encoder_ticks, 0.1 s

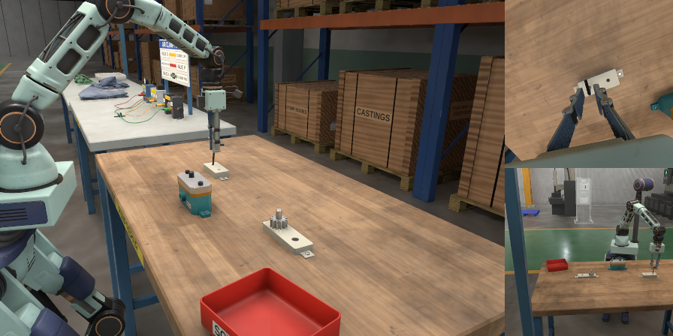R joints -16 36 19 85 -13 61 29, 519 261 91, 0 -1 -100, 15 -99 1, 24. Torso joints 324. Base. Camera 373 -1008 431, 20 93 -31, 98 -21 0
1868,2457,2259,3015,1901,2744,2375,24,324,0,0,2048

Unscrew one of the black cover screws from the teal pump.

1868,2447,2261,3008,1905,2761,2373,24,324,0,0,2048
